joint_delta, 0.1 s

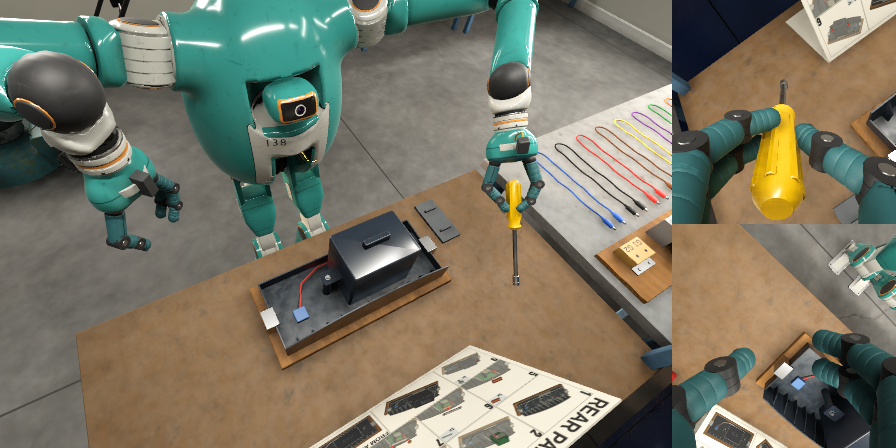R joints 111 96 -84 122 115 -93 -85, 337 -316 295, 0 0 -100, -70 72 0, 40, tips 0 -29 145, 12 28 147, -12 28 146. L joints 76 93 -71 120 -116 41 -69, 532 306 225, 71 -19 -68, -53 -78 -33, 12, tips 0 15 144, 12 -11 144, -12 -18 146. Torso joints 486. Base. Camera 704 -227 742, -46 31 -83, 47 88 6

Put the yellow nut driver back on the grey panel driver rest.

R499500499499499500499499t500500500i500500500m500500500 L455514503513425442576488t500482491i500509496m500522490 B500500500
